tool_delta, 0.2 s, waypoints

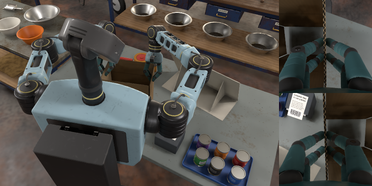R 54 803 854, -8 91 -41, -98 0 20, 0, tips 19 -7 130, 19 7 130, -19 7 131, -19 -6 131. L -184 804 900, -8 90 -42, -98 0 20, 0, tips 19 6 131, 19 -8 131, -19 -7 131, -19 7 131. Base. Camera 1839, -1 73 68, 100 1 0

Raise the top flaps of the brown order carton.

R487502513500500499500t500514493i500478486m500477487r500522487 L490503514500500499501t500485493i500525485m500523486r500477487 B500500500
